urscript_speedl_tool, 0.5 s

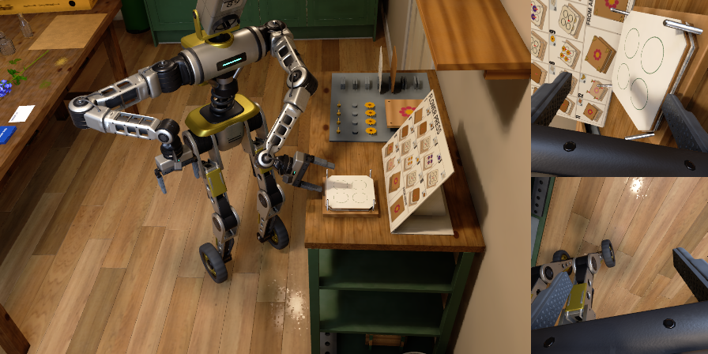R -369 1129 1263, 0 100 0, -84 0 -54, 110. L 107 1153 1272, 92 38 -8, -38 92 3, 99. Base. Camera 1253, -5 67 74, 100 8 0

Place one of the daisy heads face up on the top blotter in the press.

speedl(in_tool([0.000, 0.000, 0.000, 0.00, 0.00, 0.00]), a=5) # right
rq_move(0) # right
speedl(in_tool([0.000, -0.074, -0.047, 0.00, 0.00, 0.00]), a=5) # left
rq_move(26) # left
set_base([0.000, 0.000, 0.000])
